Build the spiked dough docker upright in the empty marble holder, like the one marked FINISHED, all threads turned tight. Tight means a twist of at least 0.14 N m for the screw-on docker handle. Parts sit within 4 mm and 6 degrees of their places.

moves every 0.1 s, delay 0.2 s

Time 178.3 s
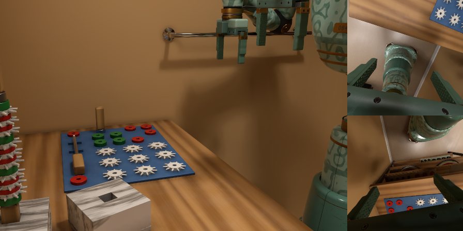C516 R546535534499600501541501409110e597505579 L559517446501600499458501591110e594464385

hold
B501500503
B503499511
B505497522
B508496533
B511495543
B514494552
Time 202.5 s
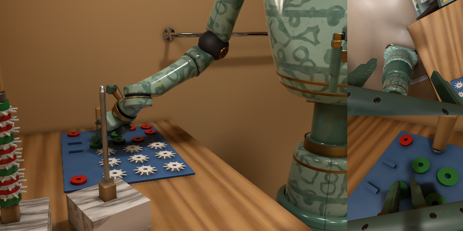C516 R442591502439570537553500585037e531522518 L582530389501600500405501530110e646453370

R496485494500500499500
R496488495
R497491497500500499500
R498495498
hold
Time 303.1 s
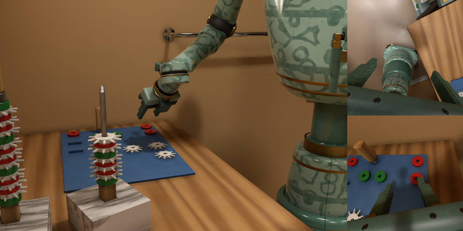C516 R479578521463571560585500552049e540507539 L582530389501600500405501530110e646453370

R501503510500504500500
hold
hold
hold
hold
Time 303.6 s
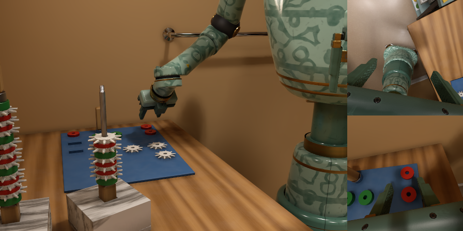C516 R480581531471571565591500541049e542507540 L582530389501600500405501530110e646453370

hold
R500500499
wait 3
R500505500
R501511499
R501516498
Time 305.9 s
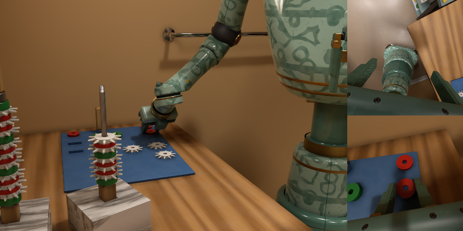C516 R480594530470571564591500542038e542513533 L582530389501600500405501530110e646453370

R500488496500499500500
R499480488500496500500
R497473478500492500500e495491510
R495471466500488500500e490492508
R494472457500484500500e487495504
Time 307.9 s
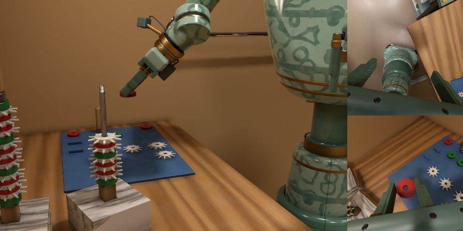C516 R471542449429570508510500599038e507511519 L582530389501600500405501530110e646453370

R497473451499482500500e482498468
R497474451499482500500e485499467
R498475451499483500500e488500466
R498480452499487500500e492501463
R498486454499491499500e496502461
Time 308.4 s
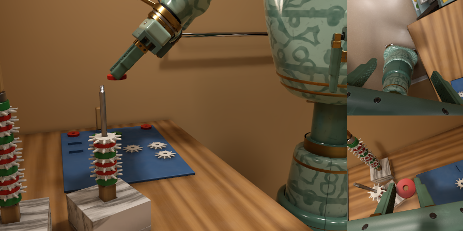C516 R468526420431571482475500597038e494510497 L582530389501600500405501530110e646453370

R498493458
R499499463499498500500
R499504473
R500506483
R501506492
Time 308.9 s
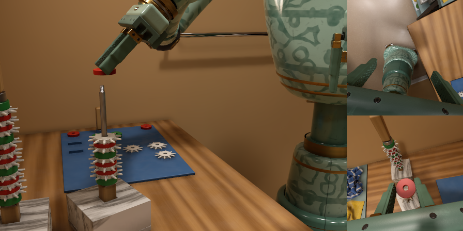C516 R467523399433571477467500594038e494511478 L582530389501600500405501530110e646453370

R501505497
hold
R500501501
R500500501
hold
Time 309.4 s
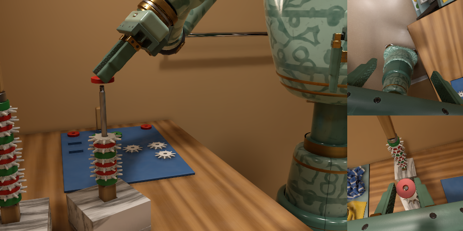C516 R467525397433571476467500594038e496513477 L582530389501600500405501530110e646453370

hold
R500500500
hold
R499502500
R499505500
R500509500
R500513500
R500523501e510508506
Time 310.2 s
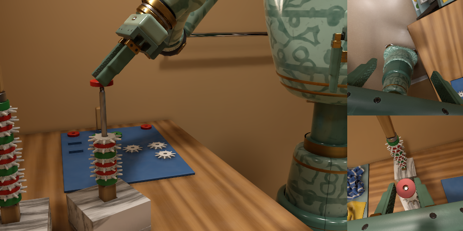C516 R466526397433571476467500594038e497514477 L582530389501600500405501530110e646453370

R501532501e513510508
R501537501
R501537501500500500500
R501527500
R501516500500500500511
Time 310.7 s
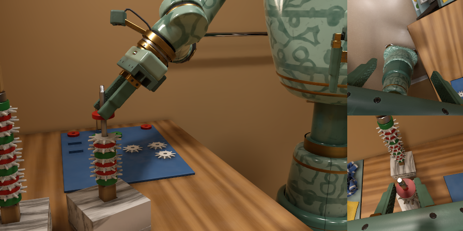C516 R466544397433571476467500594038e505520481 L582530389501600500405501530110e646453370

R500507501
hold
hold
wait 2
R506498502
R513496505
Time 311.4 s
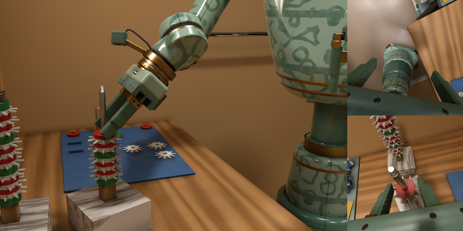C516 R466549397433571476467500594049e507521481 L582530389501600500405501530110e646453370

R521496512500501500500
R525498519500503500508e504502514
R522505530500506500500e505502521
R516513540500509500500e509502528
R511519546501512500500e512502532
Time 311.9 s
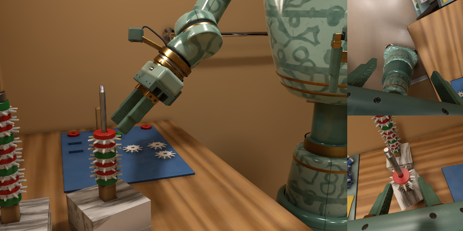C516 R476548403433571478469501595057e510522488 L582530389501600500405501530110e646453370

R509521549501513500500e513500533
R508522550500513500500e514499534
R508522550500513500500e515497534
R509522550501513501500e515496531
R509522550501514501500e515494530
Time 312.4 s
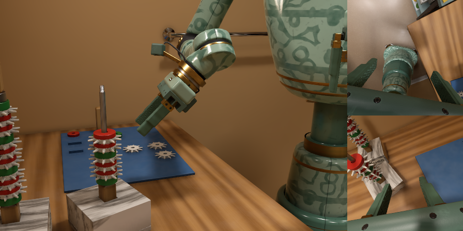C516 R481557426430571491488501599057e515522503 L582530389501600500405501530110e646453370

R509522550501514500500
R509522550501513500500
R509522550501512500500
R509522550500513500500e513490525
R509521548500513500500e511490521
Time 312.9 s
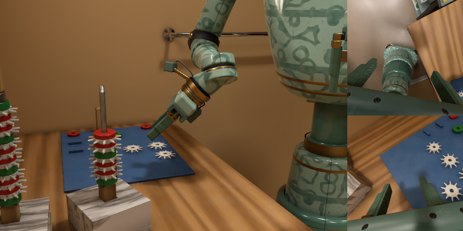C516 R487571456430571511515500599057e526518522 L582530389501600500405501530110e646453370

R509519544501512500500e511490518
R507514533501509500500
R505509521500505500500
R502505510500502500500
R501502503
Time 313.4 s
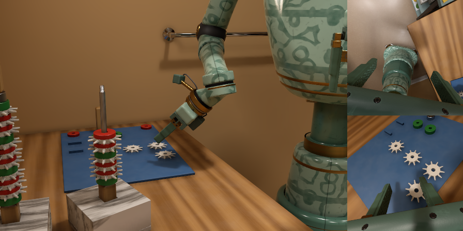C516 R491581478434571525535500594057e531513531 L582530389501600500405501530110e646453370

hold
R500499500
R500500500
R500504501500501500500
R501510502
R501516503500501500500
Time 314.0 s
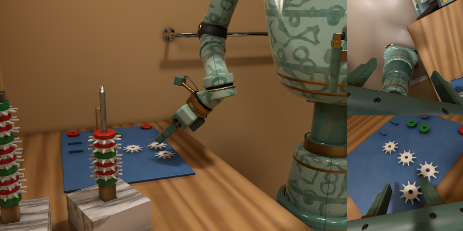C516 R492582479434571525536500593057e531513531 L582530389501600500405501530110e646453370

R501519503
R501518502
R501515500
R501511500
R501507500
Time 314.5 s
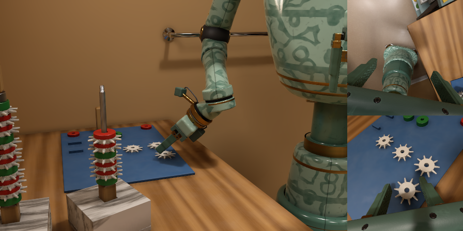C516 R492590481434570526537500593057e533515529 L582530389501600500405501530110e646453370

R500503500
hold
hold
R500500500500500500460
R500500500500500500460
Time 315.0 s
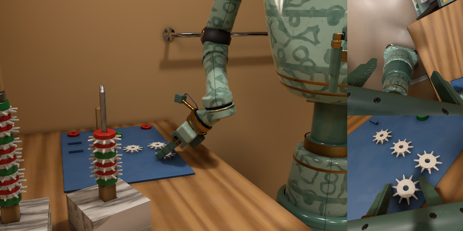C516 R492594481434570526537500593057e534516527 L582530389501600500405501530110e646453370

R501500500500500500460
hold
hold
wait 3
R500495499500500499500e495498502
R499487497e493496504
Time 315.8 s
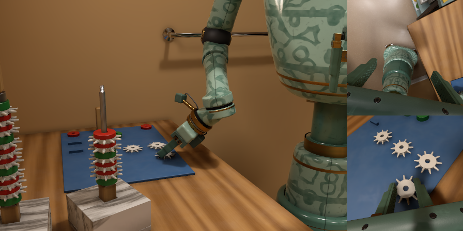C516 R492594481434570526537500593035e534516527 L582530389501600500405501530110e646453370

R496477490500497500500
R494469482500494500500
R491464472500492500500
R488463466500490500500
R487462462500488501500e480502489
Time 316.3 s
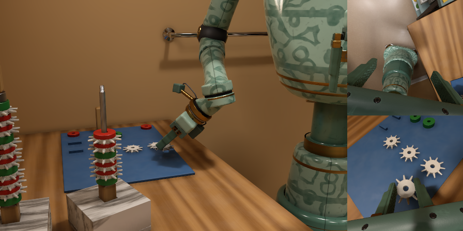C516 R491584476434571523533500594035e530515529 L582530389501600500405501530110e646453370

R488462461500488501500e478502487
R489462462500488500500e480502484
R488462462500488500500e480502482
R488463462500488500500e478502479
R488463462500488500500e476502477
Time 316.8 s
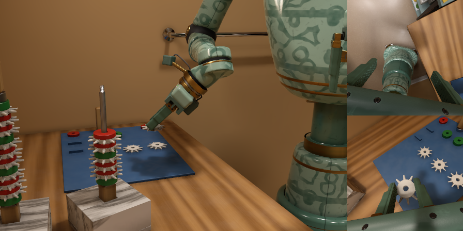C516 R484561454430571507510500600035e518516521 L582530389501600500405501530110e646453370

R489462462500488500500e476500475
R489462462499488500500e475498472
R489462461499488500500e474496470
R489463461500488500500e475494468
R489463462500488500500e477492468
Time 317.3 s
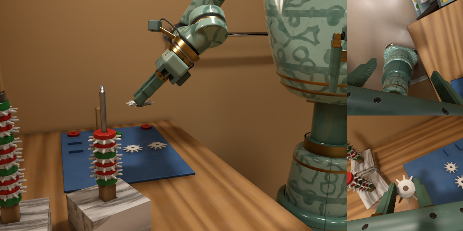C516 R478543435430571493489500599035e507516510 L582530389501600500405501530110e646453370

R490465462499489500500e479492467
R490473461499491500500e485495465
R489481461500494500500e492498464
R489490462e499501465
R490498465499499500500e505503468
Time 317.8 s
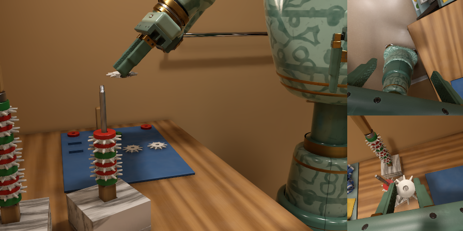C516 R471523412433571478469499595035e494512487 L582530389501600500405501530110e646453370

R493504474499499500500
R497506484
R499506493
R500505498
R500503500
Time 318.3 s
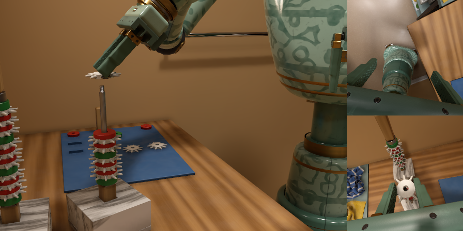C516 R467523397434571477467500594035e497513476 L582530389501600500405501530110e646453370

hold
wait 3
R501500501
hold
hold
hold
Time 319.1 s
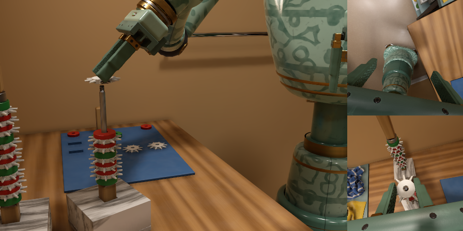C516 R467524397434571477467500594035e498514476 L582530389501600500405501530110e646453370

R500500500
R499501500
R499502499
R499504499
R499508500
R500513501
R501520500
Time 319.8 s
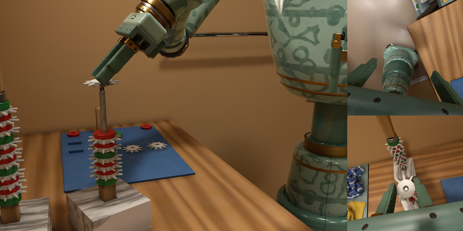C516 R466527397434571477467500594035e499515476 L582530389501600500405501530110e646453370

R501528500
R501534501e515511508
R500535501e513509508
R500526501
R501515501500500500522
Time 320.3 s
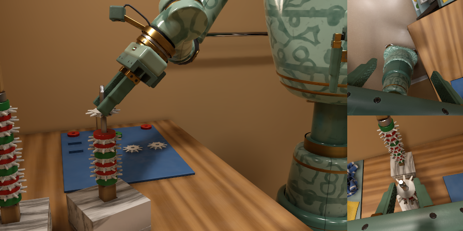C516 R466541397434571477467500594035e505520479 L582530389501600500405501530110e646453370

R501506500
hold
hold
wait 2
R506497503
R513496506
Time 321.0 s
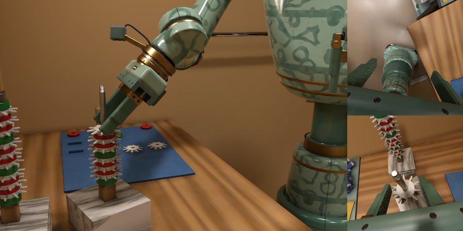C516 R466547397434571477467500594057e508522480 L582530389501600500405501530110e646453370

R519496513
R520497520500500500492
R509503531
R496509541e498495543
R487513547e498490550
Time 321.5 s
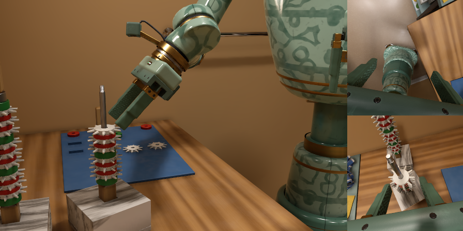C516 R474545403434571476466500594049e510522490 L582530389501600500405501530110e646453370

R483516550e502487552
R482516551e506485551
R483516550500501500500e509483547
R483516550500503500500e512483541
R482516551501505501500e515485536
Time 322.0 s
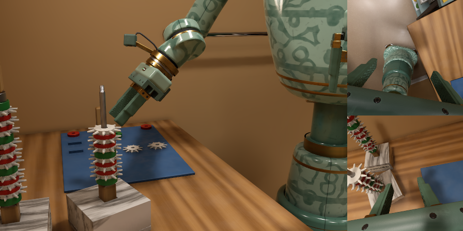C516 R467553430434571476466500594049e512515517 L582530389501600500405501530110e646453370

R482516552501510501500e517490528
R482515552500514500500
R483515552500517500500
R483516552501518501500
R483516552501518501500
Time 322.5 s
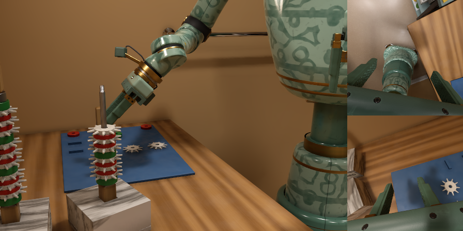C516 R457562457431571487482501598049e522510532 L582530389501600500405501530110e646453370

R484516552500518501500e512499506
R484516552500518500500
R484516552501518500500
R485516552501519500500
R485516551500518501500
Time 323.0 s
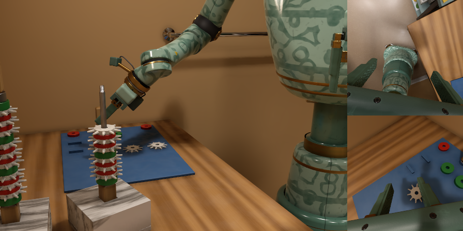C516 R448570483430571509513500599049e528509535 L582530389501600500405501530110e646453370

R485516550500517500500e499503496
R486516546501516500500e495503494
R490513534501513500500e495504494
R494509521500509500500e496503495
R497503510
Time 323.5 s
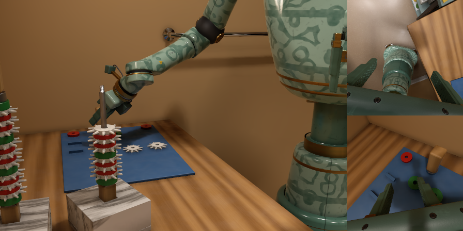C516 R440580513438571533547500588049e529511533 L582530389501600500405501530110e646453370

hold
hold
hold
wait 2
R500500499
hold
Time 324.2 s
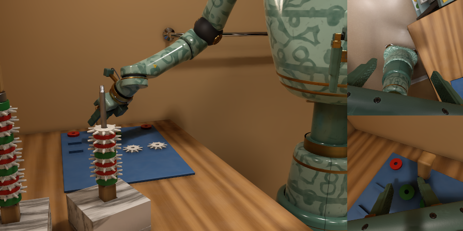C516 R438582517440571536552500586049e528512532 L582530389501600500405501530110e646453370

hold
hold
R500504499
R499510499
R499516499
R499519498
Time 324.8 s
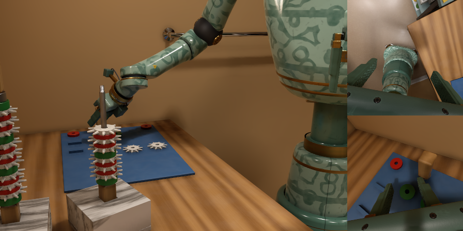C516 R438583517440571536552500586049e528513530 L582530389501600500405501530110e646453370

R500518499
R500515500
R500511500
R501507500
hold
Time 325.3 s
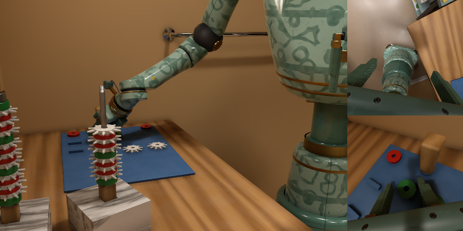C516 R438592516440571537552500586049e527517525 L582530389501600500405501530110e646453370

hold
R500500500501500500460
R500500500501500500460
R500500500500500500462
hold
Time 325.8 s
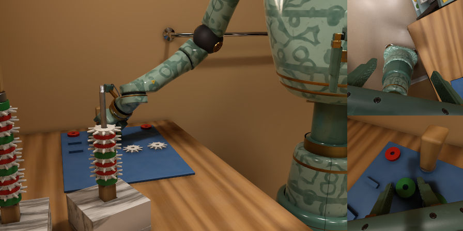C516 R438594516439570537552499586038e527517524 L582530389501600500405501530110e646453370

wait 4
R500500501
hold
hold
hold
R501494499
R501487496
R503478488500497501500e501492512
R505471477500494501500
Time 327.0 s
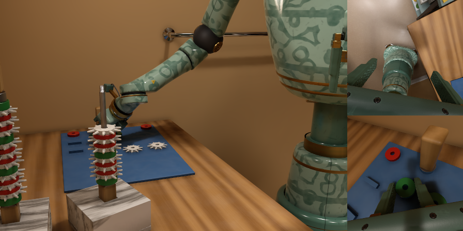C516 R438593516440571537552500586038e527517524 L582530389501600500405501530110e646453370

R508469466500492500500
R509470458500490500500
R509470454500489500500e495495506
R509470453500488500500e491494504
R510470453499488500500e489495501
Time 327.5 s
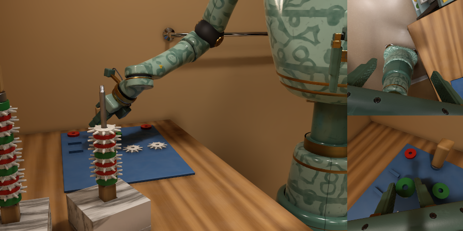C516 R442577499435570528539500592038e528513531 L582530389501600500405501530110e646453370

R510470454499488500500
R511470453500488500500
R511470453500488500500
R510470453500488500500e477498490
R510470453500489500500e473497487
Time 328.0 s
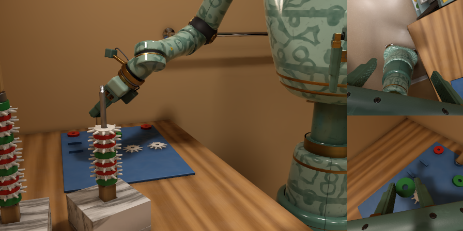C516 R448560474430570513518500598038e521511529 L582530389501600500405501530110e646453370

R511470453499489499500e473498483
R511470454499488499500e474497480
R511470453500488500500e472497477
R511470453500488500500e471496473
R511471453499488500500e472495470
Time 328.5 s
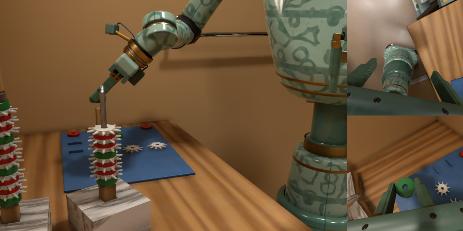C516 R454544448429571497496500600038e506510519 L582530389501600500405501530110e646453370

R512470453499488500500e473494467
R512470453500488500500e475493464
R512472453500489499500e478493461
R512477454499491499500e483496458
R512483455499493500500e490499457
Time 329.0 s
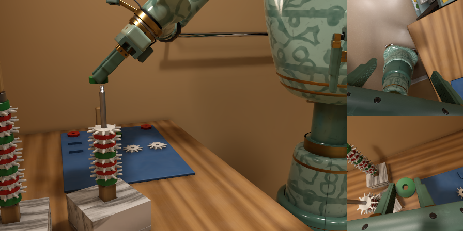C516 R460528423431570482474499597038e491506501 L582530389501600500405501530110e646453370

R511491457
R511497461
R509502471
R505505482
R502506492
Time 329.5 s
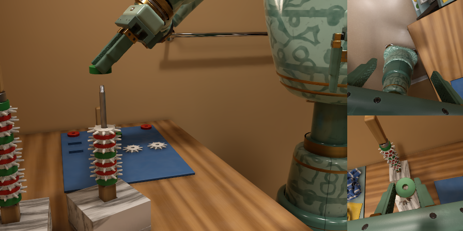C516 R465522402433570477467500595038e489507482 L582530389501600500405501530110e646453370

R501505498
hold
hold
hold
R500500499
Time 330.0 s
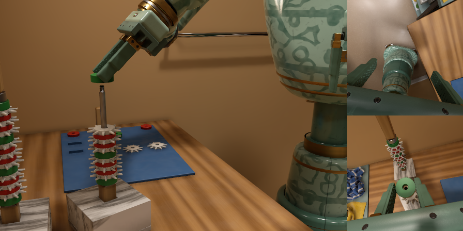C516 R467524397433570477467500595038e491509478 L582530389501600500405501530110e646453370

R500501499
R500502499
R500505499
R500508500
R500511501
R500518501e506507505
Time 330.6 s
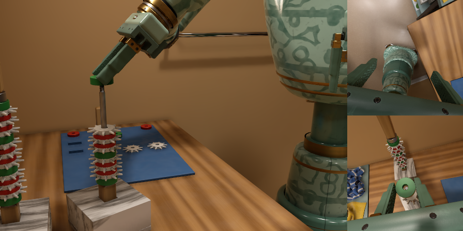C516 R467526396433570477467500594038e493510478 L582530389501600500405501530110e646453370

R501525500e510509506
R501530500
R501531501
R501524501
R501514500500499500511
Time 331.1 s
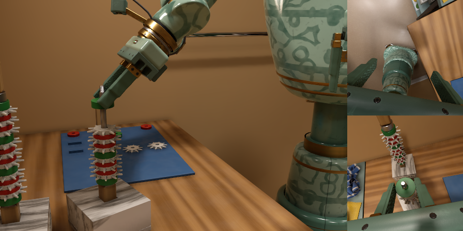C516 R467539396433570477467500595038e499516480 L582530389501600500405501530110e646453370

R500506500
hold
hold
hold
hold
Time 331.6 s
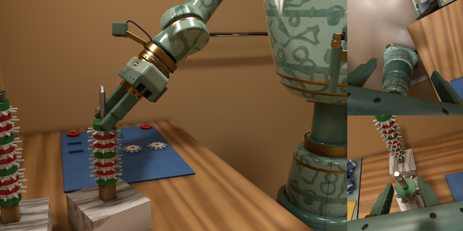C516 R467545396433570476467500594049e501517481 L582530389501600500405501530110e646453370

hold
hold
R500499500
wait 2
R506497503
R513496506500501500500
R519496513
R520497520500503500508e498499514
R509502532500506500500e496497522
